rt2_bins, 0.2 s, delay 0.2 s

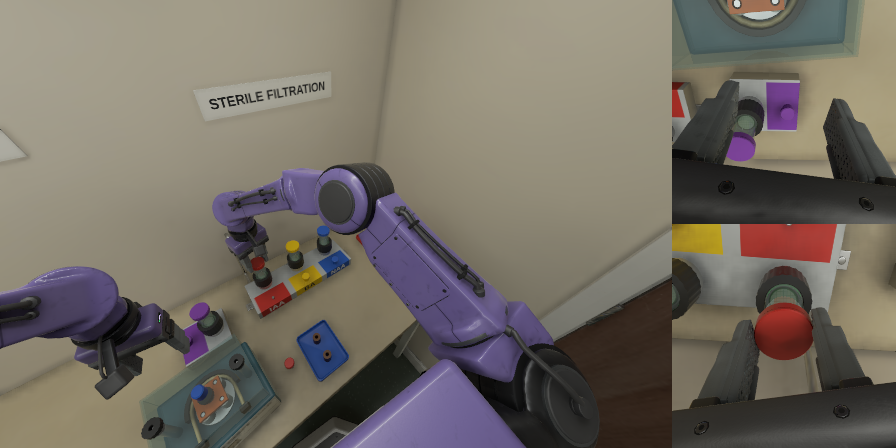R 594 -38 152, 0 0 -100, -35 94 0, 43. L 402 175 231, 0 0 -100, 5 100 0, 68. Base. Camera 122 -41 695, 63 -36 -69, -50 -87 0

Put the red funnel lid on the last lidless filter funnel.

0 128 128 128 128 128 128 103 128 128 128 128 128 128 71 128 128 128
